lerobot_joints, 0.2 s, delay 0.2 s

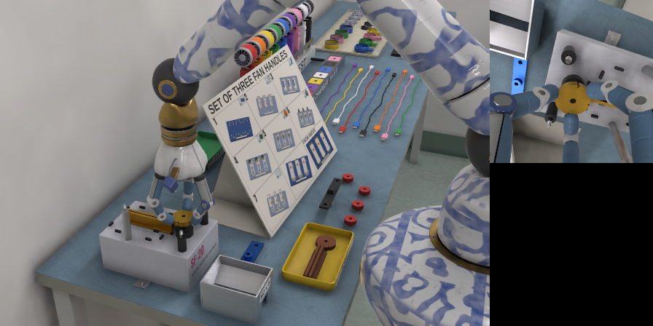R joints -1 40 4 96 -4 44 20, 554 32 123, 0 -1 -100, 98 -22 0, 34, tips 0 -24 146, 24 13 146, -21 12 146. Torso joints 589. Base. Camera 122 797 714, 33 -81 -49, -92 -38 0
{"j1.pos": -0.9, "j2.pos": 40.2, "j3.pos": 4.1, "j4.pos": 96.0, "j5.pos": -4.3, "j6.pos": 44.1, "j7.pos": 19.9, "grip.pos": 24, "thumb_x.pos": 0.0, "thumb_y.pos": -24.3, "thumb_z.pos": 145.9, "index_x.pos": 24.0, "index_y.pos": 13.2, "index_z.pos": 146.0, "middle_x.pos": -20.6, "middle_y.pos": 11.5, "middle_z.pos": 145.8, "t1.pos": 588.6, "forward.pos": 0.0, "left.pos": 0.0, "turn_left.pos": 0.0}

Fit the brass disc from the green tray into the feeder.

{"j1.pos": -1.0, "j2.pos": 41.4, "j3.pos": 3.9, "j4.pos": 96.1, "j5.pos": -4.4, "j6.pos": 42.7, "j7.pos": 19.9, "grip.pos": 14, "thumb_x.pos": 0.0, "thumb_y.pos": -18.3, "thumb_z.pos": 143.8, "index_x.pos": 15.5, "index_y.pos": 8.3, "index_z.pos": 143.0, "middle_x.pos": -12.9, "middle_y.pos": 7.6, "middle_z.pos": 142.8, "t1.pos": 588.6, "forward.pos": 0.0, "left.pos": 0.0, "turn_left.pos": 0.0}
